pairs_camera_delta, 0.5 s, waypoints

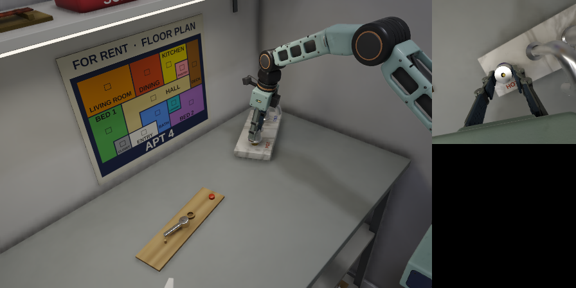R 143 -49 1221, -12 75 65, 49 -53 70, 40. Base. Camera 757, -6 -82 -57

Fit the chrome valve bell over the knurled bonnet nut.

position x=-1 y=+5 z=+1 rotation rx=-0.2 ry=+0.2 rz=-0.2 grip=-9 | base forward=+0 left=+0 turn_left=+0.0
